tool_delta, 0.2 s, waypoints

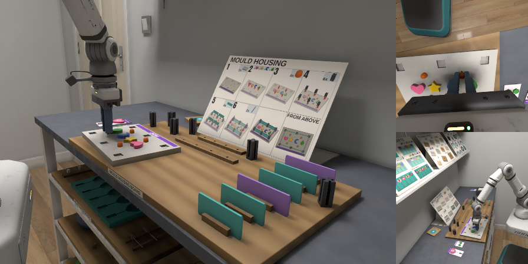R -262 245 840, 0 100 0, -57 0 82, 12. Camera 305, 1 29 96, 100 -2 0

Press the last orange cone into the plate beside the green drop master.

R501499502500500500488
